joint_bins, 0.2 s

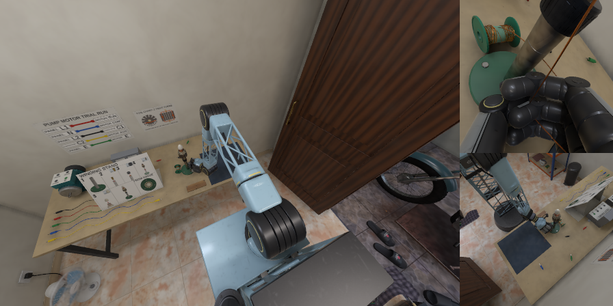R joints 1 78 7 102 -22 -53 49, 803 155 31, 73 37 -57, 65 -61 45, 0, tips 0 9 157, 30 -25 123, 0 -18 118, -30 -25 119. Torso joints 749. Base. Camera 9 172 1092, 57 -26 -78, -42 -91 0

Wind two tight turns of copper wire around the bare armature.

134 126 120 119 77 138 138 0 128 128 128 128 128 128 128 128 128 128 128 128 128 128 128 128
